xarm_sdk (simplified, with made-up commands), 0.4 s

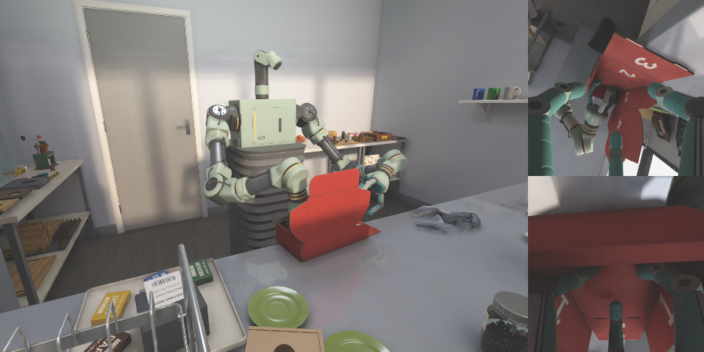R 519 -61 803, 0 24 -97, -88 46 12, 59, tips 0 -37 147, 32 19 146, -33 19 147. L 476 196 868, 14 -83 -55, 53 53 -66, 88, tips 0 52 147, 45 -26 147, -45 -26 146. Base. Camera 1175 -491 1238, -88 38 -27, 40 92 -2
right.set_servo_cartesian([519.3, -60.9, 802.5, 172.9, 12.3, -119.1])
right.set_gripper_position(353)
right.move_thumb(0.0, -37.1, 146.5)
right.move_index(32.2, 19.0, 146.5)
right.move_middle(-33.0, 19.1, 146.9)
left.set_servo_cartesian([475.8, 195.9, 867.6, -129.5, 30.9, 166.8])
left.set_gripper_position(524)
left.move_thumb(0.0, 52.4, 146.5)
left.move_index(44.7, -25.5, 146.5)
left.move_middle(-44.6, -25.8, 146.5)
base.move(0.0, 0.0, 0.0)

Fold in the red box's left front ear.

right.set_servo_cartesian([518.3, -60.3, 787.5, 172.5, 12.9, -119.1])
right.set_gripper_position(405)
right.move_thumb(0.0, -46.9, 147.6)
right.move_index(38.1, 14.2, 148.5)
right.move_middle(-32.9, 18.5, 146.9)
left.set_servo_cartesian([464.0, 156.7, 845.3, -144.6, 42.6, 153.0])
left.set_gripper_position(533)
left.move_thumb(0.0, 52.9, 146.5)
left.move_index(46.0, -26.3, 146.3)
left.move_middle(-45.4, -26.1, 146.2)
